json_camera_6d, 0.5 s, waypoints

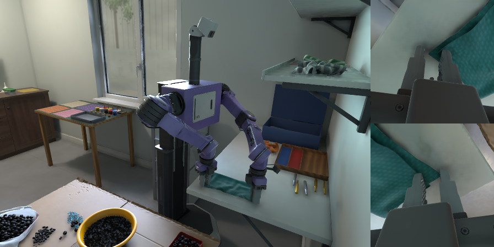R 95 288 1096, -3 91 42, -87 18 -46, 22. L 305 329 986, -1 96 28, -4 -28 96, 22. Base. Camera 651, 2 -94 -33
{"right": {"position": [0.095, 0.288, 1.096], "rotation": [0.494, 0.379, -0.783, -0.869, 0.181, -0.460], "gripper": 0.022}, "left": {"position": [0.305, 0.329, 0.986], "rotation": [-0.999, 0.000, -0.037, -0.035, -0.280, 0.959], "gripper": 0.022}, "base": [0.000, 0.000, 0.000]}

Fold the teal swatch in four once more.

{"right": {"position": [0.078, 0.270, 1.080], "rotation": [0.491, 0.381, -0.784, -0.869, 0.143, -0.474], "gripper": 0.030}, "left": {"position": [0.308, 0.315, 0.963], "rotation": [-0.999, 0.010, -0.036, -0.037, -0.180, 0.983], "gripper": 0.030}, "base": [0.000, 0.000, 0.000]}
